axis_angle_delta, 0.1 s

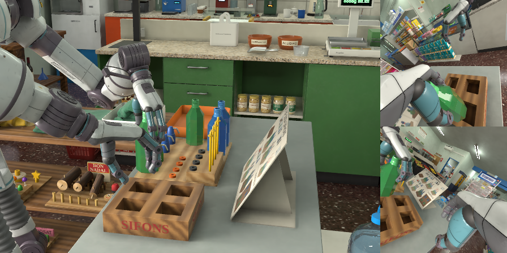R 481 -445 255, 30 10 -95, 89 32 32, 49, tips 22 23 153, 30 93 154, 6 93 154. L 502 -126 234, 0 0 -100, -51 86 0, 66, tips 21 -15 153, 33 -101 155, 9 -101 155. Camera 538 -1571 743, 6 95 -32, 100 -6 1

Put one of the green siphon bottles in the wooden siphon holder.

right position: 0.0 0.0 0.0; rotation: 0.72 -0.63 0.29 0.1; gripper: 5.0; thumb: 0.0 0.0 0.0; index: 0.0 0.0 0.0; middle: 0.0 0.0 0.0
left position: -2.1 -5.5 -0.4; rotation: -0.66 -0.41 -0.63 0.5; gripper: 5.1; thumb: 0.2 -3.1 -0.5; index: -0.1 1.6 -0.2; middle: -0.1 1.5 -0.3
